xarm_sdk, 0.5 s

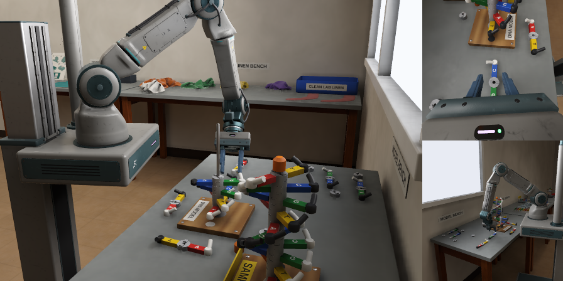R 424 96 840, -1 -64 -77, -100 2 -1, 43. Base. Camera 489 -999 1253, -11 95 -28, 99 11 -1
arm.set_servo_cartesian([423.7, 95.7, 839.7, -179.4, -40.0, -91.6])
arm.set_gripper_position(330)
base.move(0.0, 0.0, 0.0)

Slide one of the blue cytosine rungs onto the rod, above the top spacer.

arm.set_servo_cartesian([423.1, 95.3, 798.9, -179.5, -40.0, -91.2])
